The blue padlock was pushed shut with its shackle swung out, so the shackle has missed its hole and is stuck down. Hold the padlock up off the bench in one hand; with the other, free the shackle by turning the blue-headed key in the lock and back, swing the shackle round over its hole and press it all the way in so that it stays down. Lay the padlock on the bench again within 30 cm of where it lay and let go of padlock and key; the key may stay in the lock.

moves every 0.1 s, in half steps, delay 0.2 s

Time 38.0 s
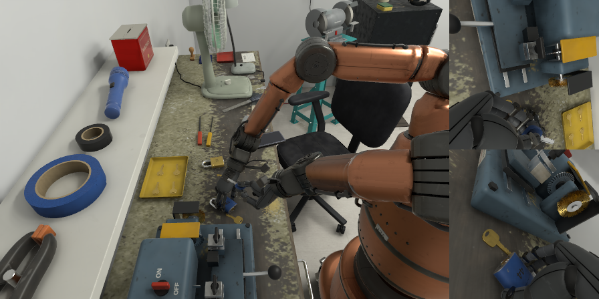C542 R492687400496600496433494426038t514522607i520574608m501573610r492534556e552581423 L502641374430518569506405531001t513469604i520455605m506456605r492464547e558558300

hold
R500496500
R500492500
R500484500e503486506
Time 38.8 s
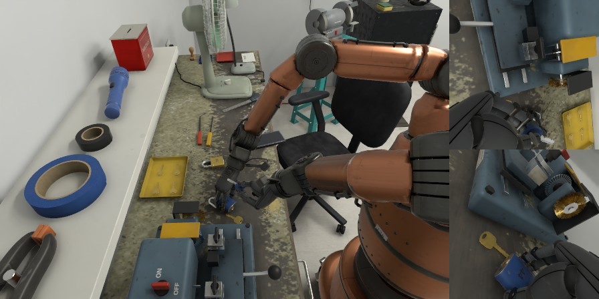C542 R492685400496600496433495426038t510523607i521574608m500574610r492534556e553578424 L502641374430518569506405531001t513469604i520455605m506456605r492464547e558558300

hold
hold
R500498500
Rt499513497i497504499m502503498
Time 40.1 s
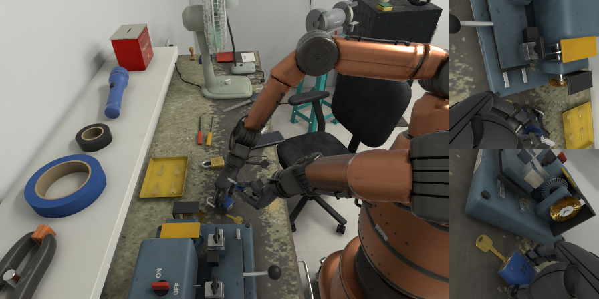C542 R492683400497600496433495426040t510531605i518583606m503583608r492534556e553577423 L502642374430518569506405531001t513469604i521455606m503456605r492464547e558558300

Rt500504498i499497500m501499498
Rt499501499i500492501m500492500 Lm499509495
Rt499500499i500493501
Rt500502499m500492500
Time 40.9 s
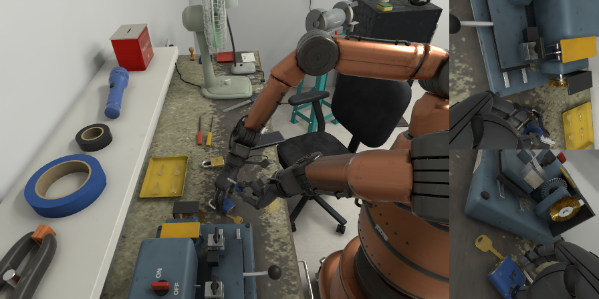C542 R492683400496600496433495426031t510532604i518576606m503576607r492534556e553577424 L502641374430518569506405531001t513469604i520455605m506456605r492464547e558558300

hold
hold
Rt503469500i502499499m502499498
R500500500t503468501i502501500m502500499
Ri501501499m502501499
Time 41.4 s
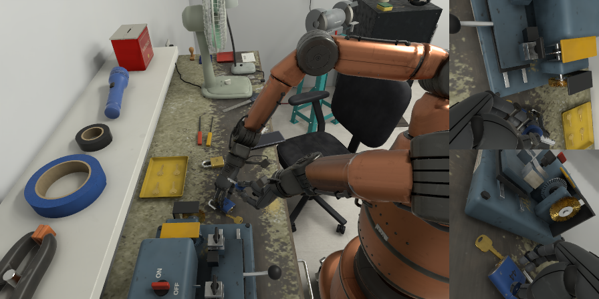C542 R492683400496600496433495426033t510530604i518575606m503576606r492534556e553577424 L502642374430518569506405531001t513469604i520455605m506456605r492464547e558558300

hold
hold
Lt502486495
R500500498
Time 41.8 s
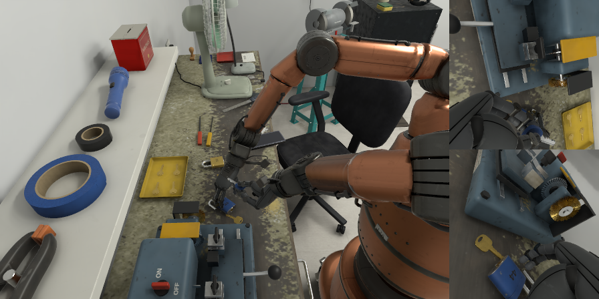C542 R492683400496600496433495426061t513503605i520576605m505577605r492534556e553577423 L502642374430518569506405531001t513469604i520455605m506456605r492464547e558558300

R497500496504504500500
R493500491506508501500
R491504489508508501500
R491508489508506501500
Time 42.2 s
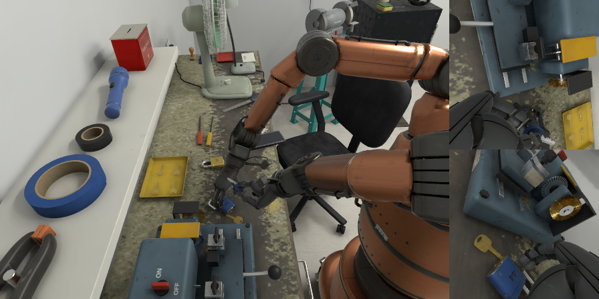C542 R491683399496600498431496428061t513502605i520576605m505577605r492534556e553576422 L502642374430518569506405531001t513469604i520455605m506456605r492464547e558558300

R495514493506504501500
R498518498
R500518502
R500512500
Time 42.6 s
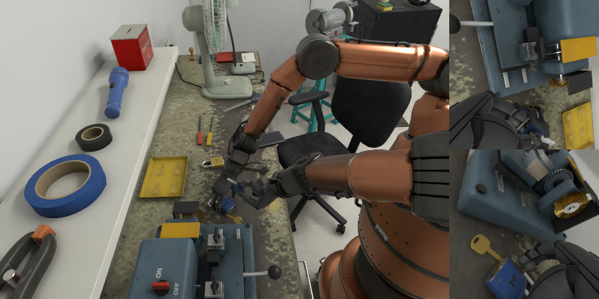C542 R490686398496600503429499430062t513502605i520576605m505577605r492534556e552579420 L502642374430518569506405531001t513469604i520455605m506456605r492464547e558558300

R500506500
hold
hold
hold
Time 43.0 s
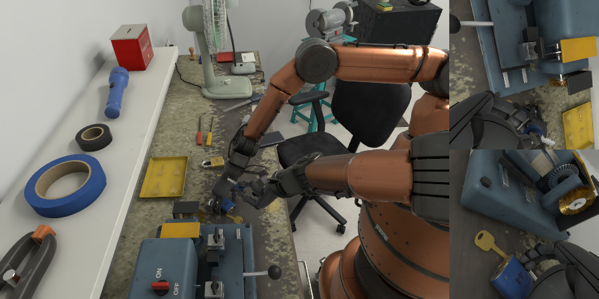C542 R489688398496600503429499430062t513502605i520576605m505577605r492534556e552580421 L502642374430518569506405531001t513469604i520455605m506456605r492464547e558558300

Rt501512500i498490500m498490500
Rt502522500i500494501m497493501
Rt501518501i501495502m497495502
Rt501516500i501495501m497494502
Rt501518498i501495501
Rt501523496i501495501m498494502
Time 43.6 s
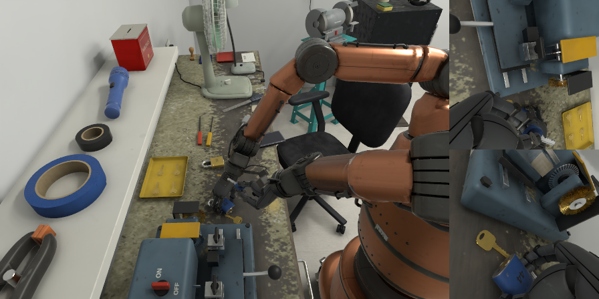C542 R490688398496600503429499430041t514517606i520571606m502571607r492534556e552580421 L502641374430518569506405531001t513469604i520455605m506456605r492464547e558558300

Rt500523495i501495501
Rt499523495m501493501
Rt498523494m502491500
Rt497523494
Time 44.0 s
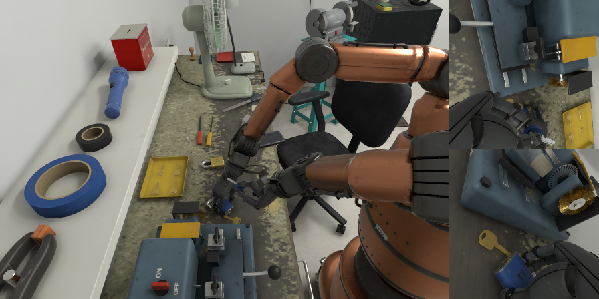C542 R490688398496600503429499430039t515522606i520574607m500573610r492534556e552580421 L502641374430518569506405531001t513469604i520455605m506456605r492464547e558558300

hold
hold
R500498498
R500494498
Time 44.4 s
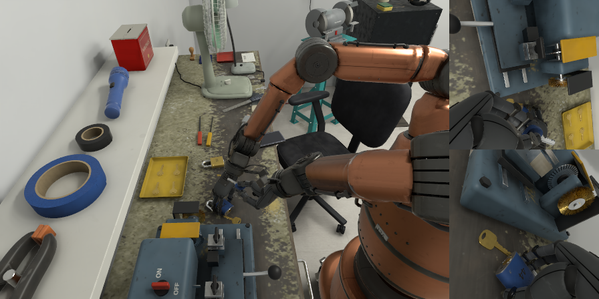C542 R489687398495600503429499430038t512523606i521575607m501575610r492534556e552580421 L502641374430518569506405531001t513469604i520455605m506456605r492464547e558558300

R500488500
R500480500t499512497
R500474500498500502500t499514497
R500468500t500517496
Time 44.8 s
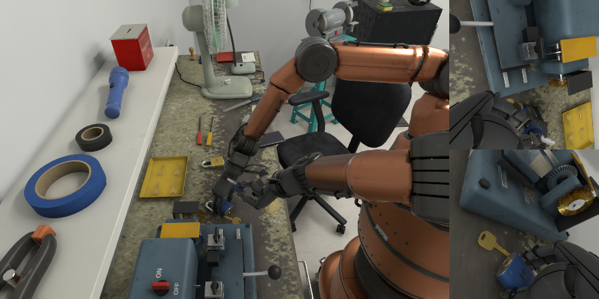C542 R489686398496600503429499430038t511524606i521575607m502575610r492534556e552578420 L502642374430518569506405531001t513469604i520455605m506456605r492464547e558558300

R498458502496500503500t500521495
R494448499492498503500t501523494
R492442499487498504500t500523494
R488436497487500506500
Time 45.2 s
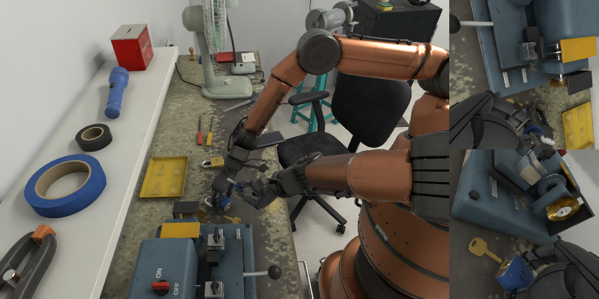C542 R489679398494600500429496430039t509523607i521573607m502574610r492534556e553572422 L502642374430518569506405531001t513469604i520455605m506456605r492464547e558558300

R488434499485500506500
R488432499485498506500
R490432499485498506500
R490432499485498506500
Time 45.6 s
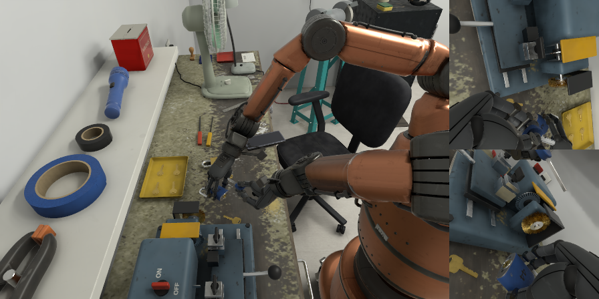C542 R486665397490599490430486430038t508524606i521574607m502575610r492534556e556565425 L502642374430518569506405531001t513469604i520455605m506456605r492464547e558558300

R492438497485500506500
R496442498489500505500
R502452496492500503500
R507462495
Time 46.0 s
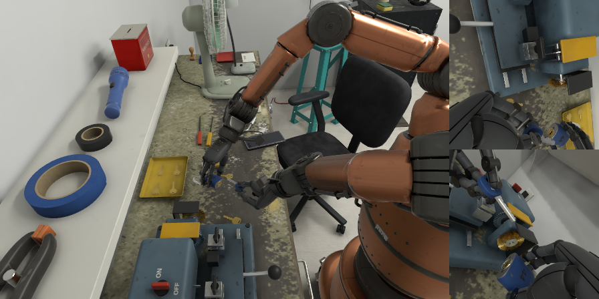C542 R484650396485597479431475432038t508524606i521574607m502575610r492534556e559558427 L502642374430518569506405531001t513469604i520455605m506456605r492464547e558558300

R506476497
R504486499
hold
R502496500
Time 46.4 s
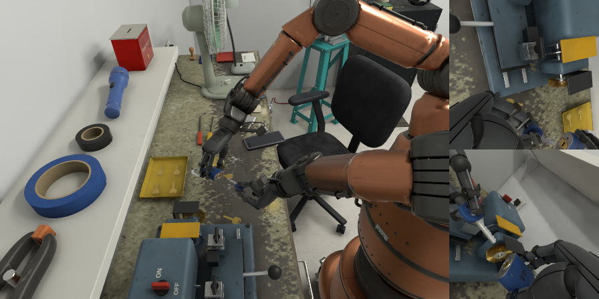C542 R485645395485596477431473433038t508524606i521574607m502575610r492534556e561554427 L502642374430518569506405531001t513469604i520455605m506456605r492464547e558558300

hold
hold
L497500506498496500500
L494500513498492498500
L491500521499488496500
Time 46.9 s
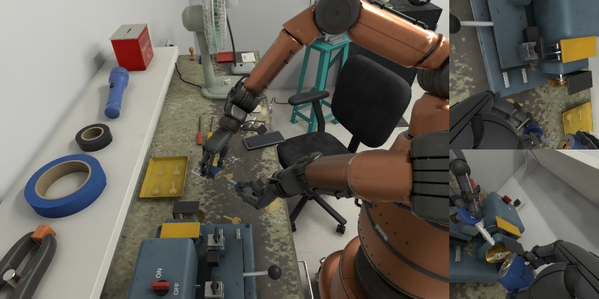C542 R485645395485596477431473433038t508524606i521574607m502575610r492534556e561554427 L502642374429519568506405532001t513469604i520455605m506456605r492464547e558558301

L489502523499488496500
L491502521498490498500
L494500517500490498500
L497500510500494498500
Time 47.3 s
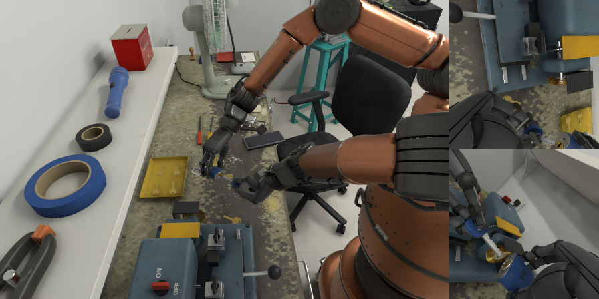C542 R485645395485596477431473433038t508524606i521574607m502575610r492534556e561554427 L499642378425521562501406533001t513469604i520455605m506456605r492464547e556558308

hold
hold
hold
hold
L500498500
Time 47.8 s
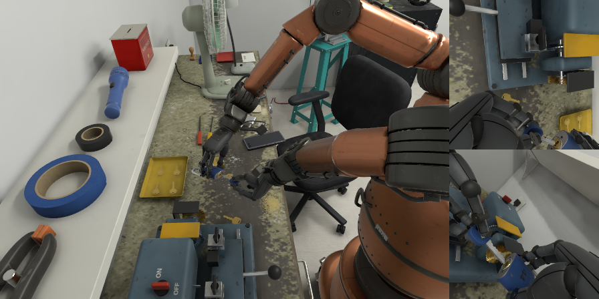C542 R485645395485596477431473433038t508524606i521574607m502575610r492534556e561554427 L499643380423522560499406533001t513469604i520455605m506456605r492464547e556558310

L498498500502498498500
L496498501
L496500501502500498500
hold
hold
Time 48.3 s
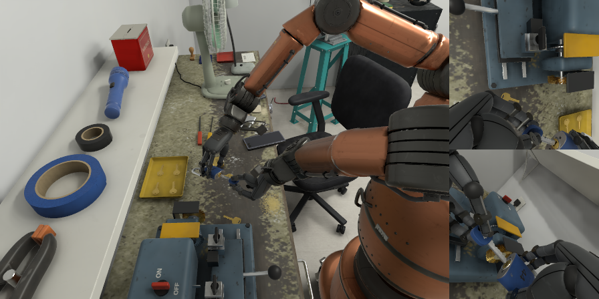C542 R485645395485596477431473433038t508524606i521574607m502575610r492534556e561554427 L498642380423522560497405532001t513469604i520455605m506456605r492464547e556558310

hold
hold
L502500502500498500500
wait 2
L500498500
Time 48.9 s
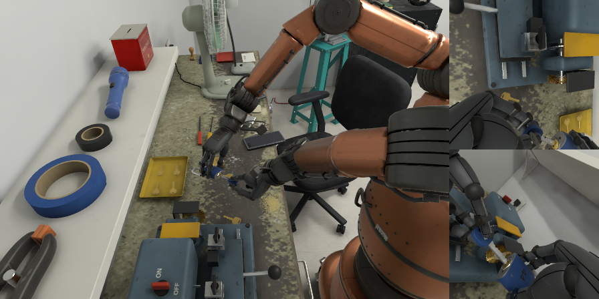C542 R485645395485596477431473433038t508524606i521574607m502575610r492534556e561554427 L498643380423522559497405532001t513469604i520455605m506456605r492464547e556558310

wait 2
L500500502
hold
L498500504
L496498503500502500500
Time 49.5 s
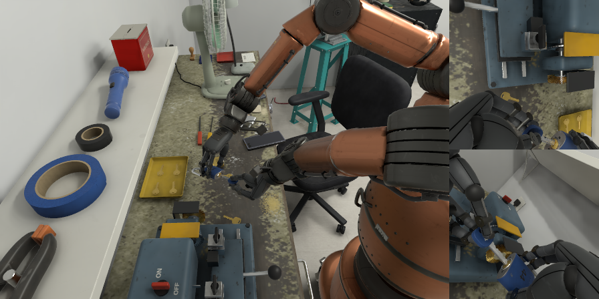C542 R485645395485596477431473433038t508524606i521574607m502575610r492534556e561554427 L498643380423522559497405532001t513469604i520455605m506456605r492464547e556558311

L496498503
hold
L500500502
hold
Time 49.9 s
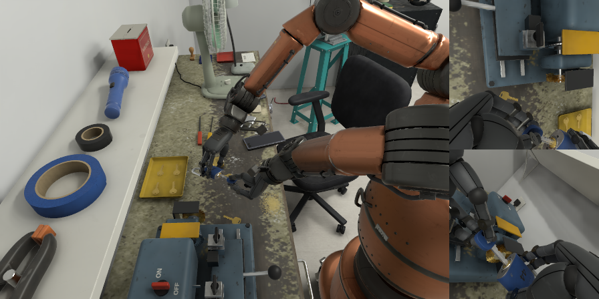C542 R485645395485596477431473433038t508524606i521574607m502575610r492534556e561554427 L497643381423522560497405532001t513469604i520455605m506456605r492464547e556558311

hold
hold
L496500503
L491500507
L489500511498500502500
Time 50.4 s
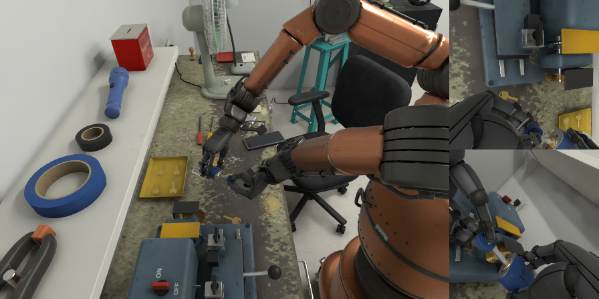C542 R485645395485596477431473433038t508524606i521574607m502575610r492534556e561554427 L496643381423522560497405532001t513469604i520455605m506456605r492464547e555559312

L486500512
L486502512
L487502510
L487502510
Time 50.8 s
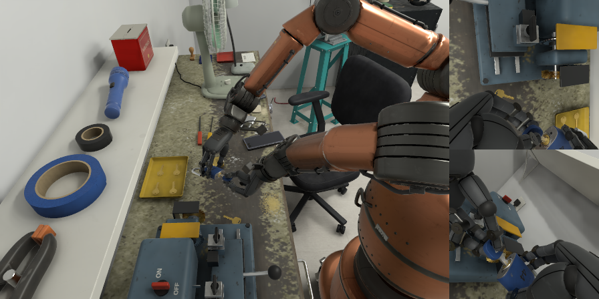C542 R485645395485596477431473433038t508524606i521574607m502575610r492534556e561554427 L493643384423522560498405533001t513469604i520455605m506456605r492464547e555560315

L489500509
hold
L500498502
hold
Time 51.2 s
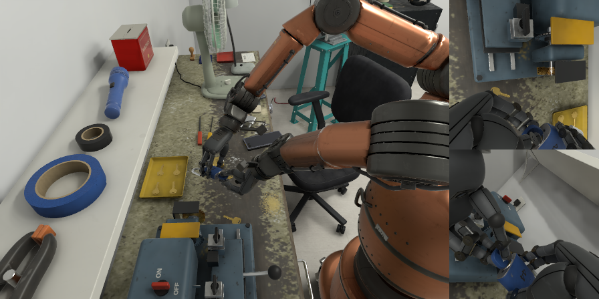C542 R485645395485596477431473433038t507524606i521574607m502575610r492534556e561554427 L491644386423522560498406533001t513469604i520455605m506456605r492464547e554561317

hold
L500500500493502505500
L500500500487502510500
L500498502480504516500
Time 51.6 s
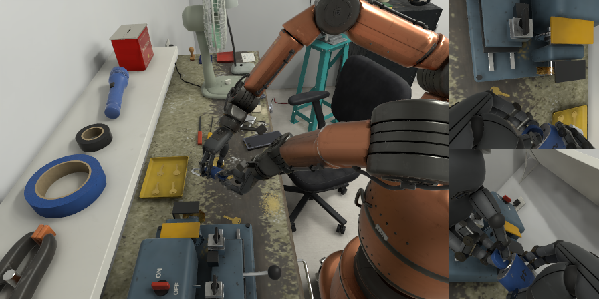C542 R485645395485596477431473433038t507524606i521574607m502576610r492534556e561554427 L491644386423522560499406534001t513469604i520455605m506456605r492464547e554561317

L500498502475504519500
L502498502473504523500
L502498502473504523500
L500498500473504523500
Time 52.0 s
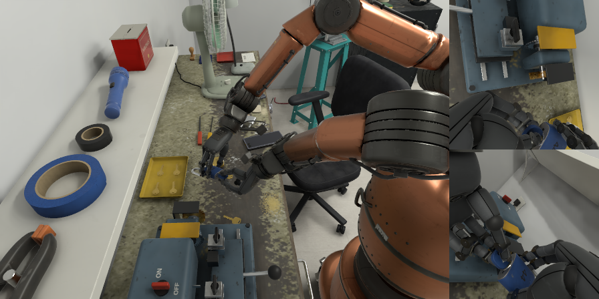C542 R485645395485596477431473433038t507524606i521574607m502576610r492534556e561554427 L491644386422522558513414550001t514469604i520455606m506456605r492464547e554561323

L500500500473504523500
L502500502471504523500
L502498502471504523500
L502498502473504523500
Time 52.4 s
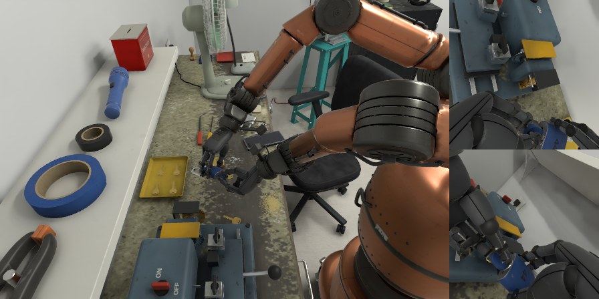C542 R485645395485596477431473433038t507524606i521574607m502576610r492534556e561554427 L491644386420520556528430565001t514469604i520455606m506457605r492464547e554562331

L500500500473504523500t499485495
L500500500473506523500
L502500502473506523500
L502500502473504521500
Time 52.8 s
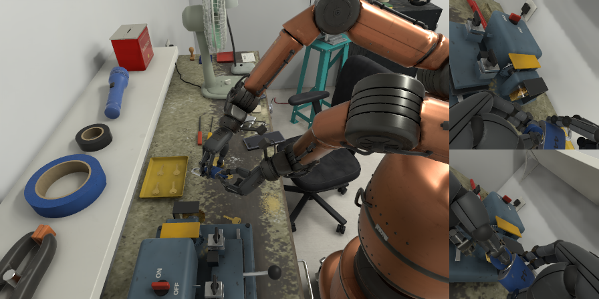C542 R485645395485596477431473433038t507524606i521574607m502576610r492534556e561554427 L491644386419518556541451576001t514469604i520454606m506457605r492464547e555564338

L502500502473504521500
L500500502473504523500i498508497m498507497
L500500500473504523500
L502500500473504523500
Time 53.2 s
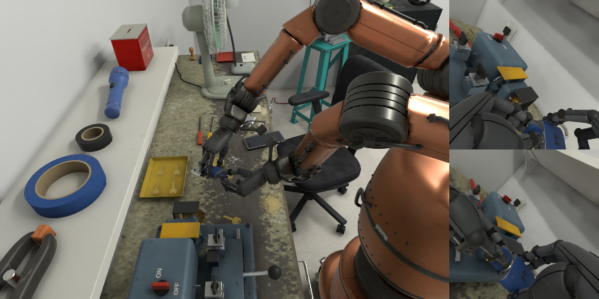C542 R485645395485596477431473433038t506524606i521574607m502576610r492534556e561554427 L491644386418516555550474583001t514469604i520454606m506457605r492464547e555568346

L500500500473504523500t499486494m500505497
L500500502473504523500
L502500502471504523500
L502500502471504523500
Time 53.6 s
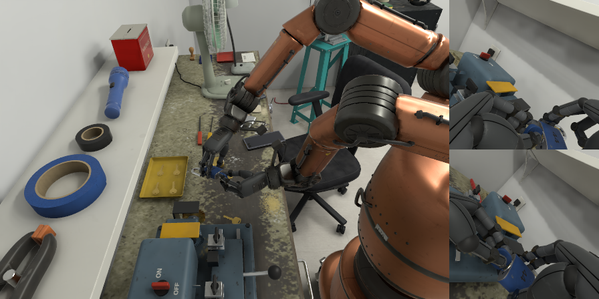C542 R485645395485596477431473433038t506524606i521574607m502576610r492534556e561554427 L491644386417513554555500584001t514469604i520454606m505457605r492464547e556573352

L500500500473504523500
L500500500473506521500
L500500500473506521500t498486495i498509496
L500498502480504518500
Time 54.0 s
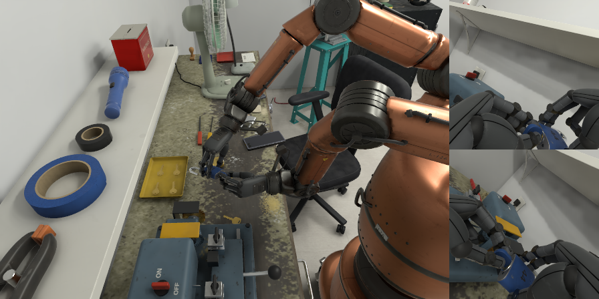C542 R485645395485596477431473433038t506524606i521573607m502576610r492534556e561554427 L491644386417511555556527579001t514469604i520454606m505456605r492464547e558579357

L502500500486502512500
L500500500491500507500
L500500500498500502500
L500498500506500497500
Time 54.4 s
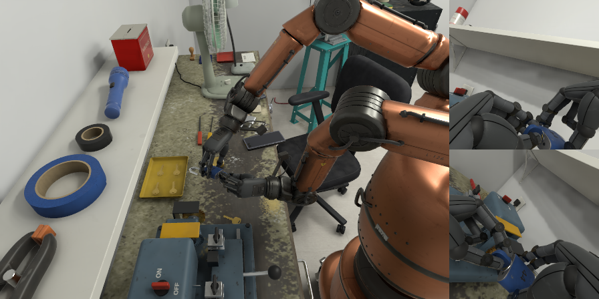C542 R485645395485596477431473433038t506524606i521573607m502576610r492534556e561554427 L491644386417509555554541573001t514469604i521455605m505457605r492464547e559582360

L500498500513498492500
L500500500518496484500
L500500500525496479500
L500498500527496477500
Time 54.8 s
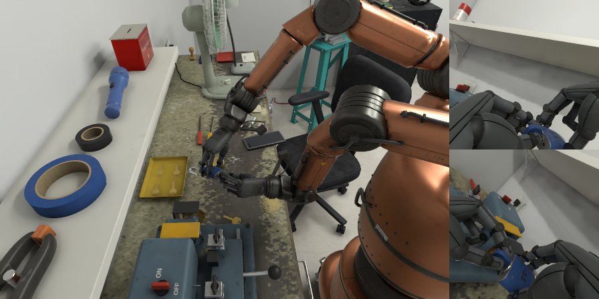C542 R485645395485596477431473433038t506524606i521573607m502576610r492534556e561554427 L491644386417510555555532577001t513469604i521455605m505456605r492464547e558580358

L500498500527496477500
L500498500527496479500
L500498500527496479500
L500498500527496477500e499470480
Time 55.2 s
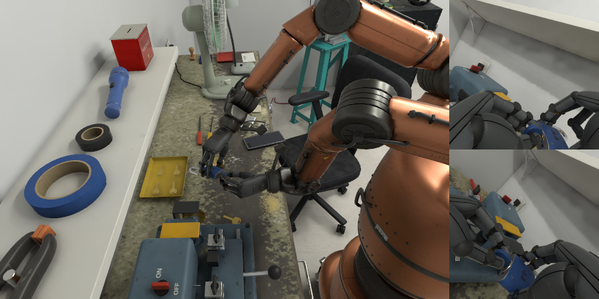C542 R485645395485596477431473433038t506524606i521573607m502576610r492534556e561554427 L491644386417512555556506583001t513469604i521455605m505456605r492464547e556574353

L500498500527494477500
L500498500527494477500
L500498500527496477500
L500498500527496479500
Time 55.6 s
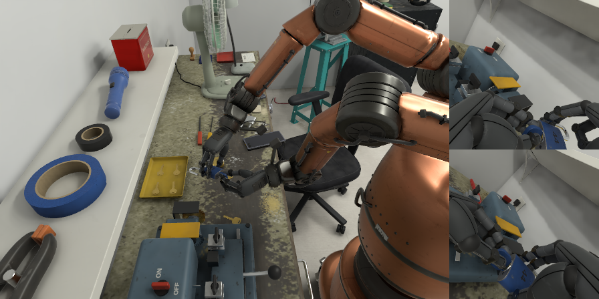C542 R485645395485596477431473433038t506524606i521573607m502576610r492534556e561554427 L491644386417515554551479583001t513469604i521455605m505456605r492464547e556569348

L500498500527496479500
L500498500527496477500
L500498500527496477500
L500498498527496477500
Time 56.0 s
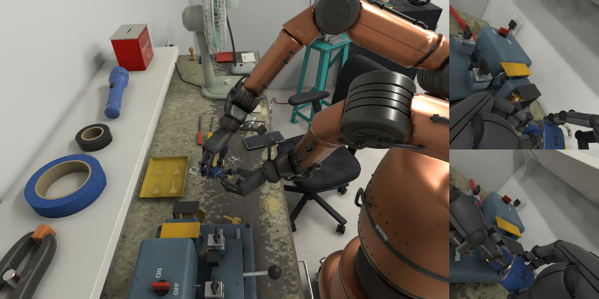C542 R485645395485596477431473433038t506524606i521573607m502576610r492534556e561554427 L491644386418518555543454578001t513469604i521455605m505456605r492464547e555565340

L500500498527496479500
L500498500527496479500
L500498500527496477500i498507498m499507497
L500498500527496477500
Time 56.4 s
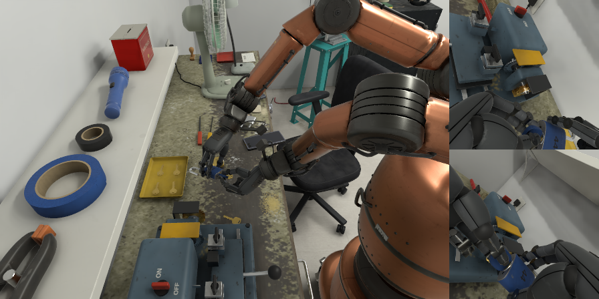C542 R485645395485596477431473433038t506524606i521573607m502576610r492534556e561554427 L491644386420520556531433568001t512469604i521455605m505456605r492464547e554562333

L500500498527496477500
L498498500527496479500
L498498500527496479500
L500500500527496477500
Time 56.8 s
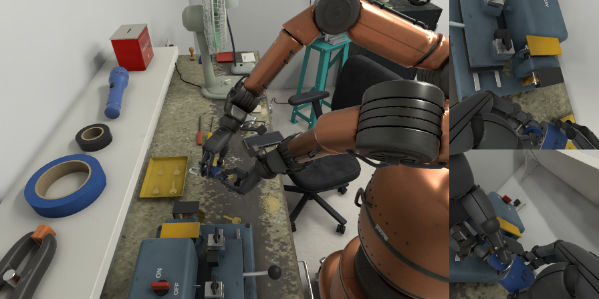C542 R485645395485596477431473433038t506524606i521573607m502576610r492534556e561554427 L491644386421521558516417553001t512469604i521455606m504455606r492464547e554560325

L500500500527496477500
L500500498522496483500
L500498500516498488500
hold
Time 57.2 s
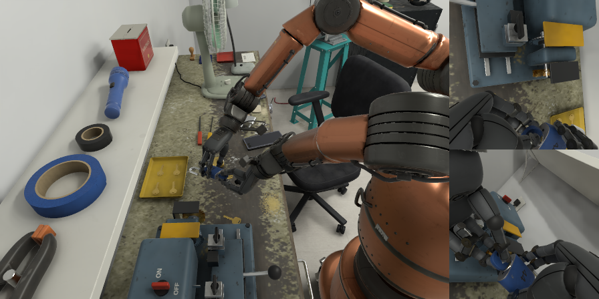C542 R485645395485596477431473433038t506524606i521573607m502576610r492534556e561554427 L491644386423522559501407536001t512469604i520456606m504455606r492464547e554560319

L500498500502500498500
hold
hold
Lt501493497i499504498m500504498
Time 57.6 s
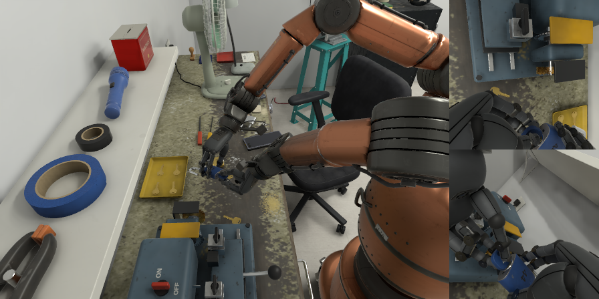C542 R485645395485596477431473433038t506524606i521573607m502576610r492534556e561554427 L491644386423522560498406533001t512469604i520456606m504455606r492464547e554560317

Lt501500500i500501500m500501500
Lt500502500i500498500m500498500
Lt500504500i500495500m500495500
Lt500510500i500486500m499487500r500501502
Lt500513500i500484499m500485499r500501504
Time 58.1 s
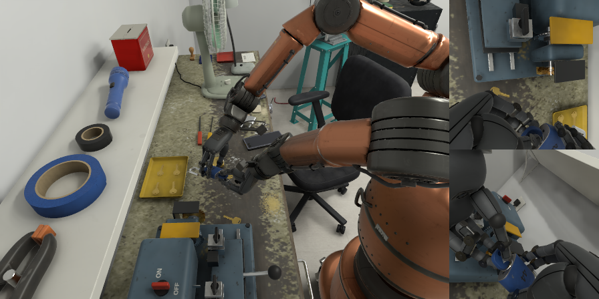C542 R485645395485596477431473433038t506524606i521573607m502576610r492534556e561554427 L491644386423522560498406533004t512471604i521454606m504454606r492464547e554560317

Lt500507500i499489499m501490499r500502505
Li499496499r500501505
Lt501499500i499500500r500501504
Lr500500503
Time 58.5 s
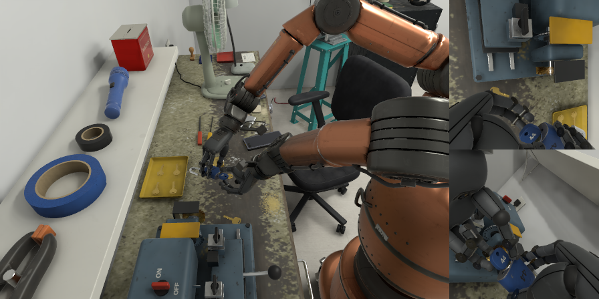C542 R485645395485596477431473433038t506524606i521573607m502576610r492534556e561554427 L491644386423522560498406533029t512482604i520440605m504440605r492466551e554560318

hold
Lr500500501
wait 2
L506498497
L511496491
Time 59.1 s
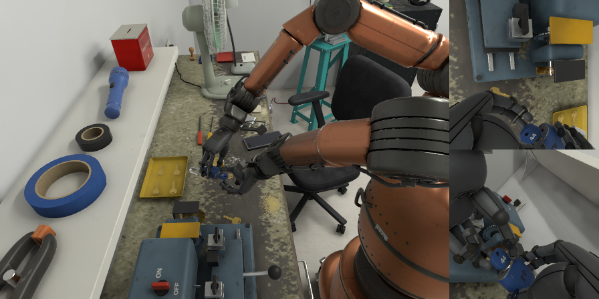C542 R485645395485596477431473433038t506524606i521573607m502576610r492534556e561554427 L491644386423522560498406533028t513481604i519440605m505440605r492466555e554560318

L520492484
R502496498500498502500 L527490479
R504492497500494502500 L532488474500502500500
R511486493502490502500 L532486468500506500500
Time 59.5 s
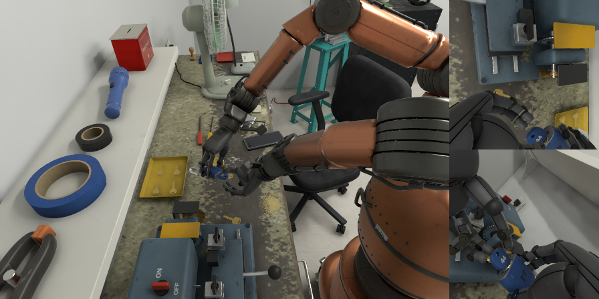C542 R485645395485596477432473432038t506524606i521573607m502576610r492534556e561554428 L495642383423523560498406533028t513481604i519440605m505440605r492466555e555558314

R518476486506482503500 L527484463502514500500
R525466479507476505500 L517482460502522502500
R530458473509470505500 L507480457504530502500
R536456472509464505500 L503478456504534500500
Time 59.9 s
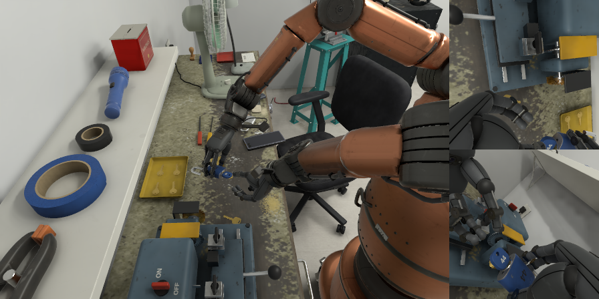C542 R489640392485596478441474423038t506524606i521573607m502576610r492534556e563550426 L500639375429522567502405532028t513481604i519440605m505440605r492466555e559554304

R536454470509462505500 L500478454504536500500
R536454472509464505500 L500478454504536502500
R536454470511464505500 L500478454504536502500
R536452470511464507500 L500478454506538503500
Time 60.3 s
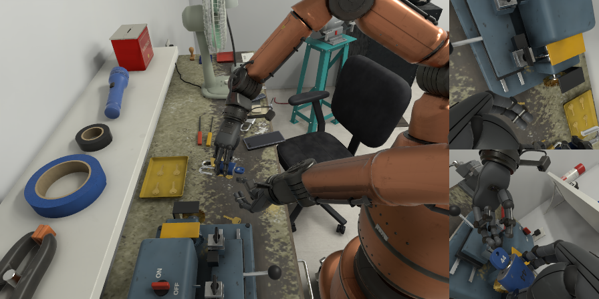C542 R496631386487597482465478409038t507524606i521573607m502576610r492534556e566543422 L501635366449519584511405528028t513481604i519440605m505440605r492466555e565550292

R536454470509464507500e518474488 L500478456506538503500
R536454470509462505500 L500478456504538502500
R536454472509464505500 L500478456504536502500
R536454472509464505500 L500478454504536500500
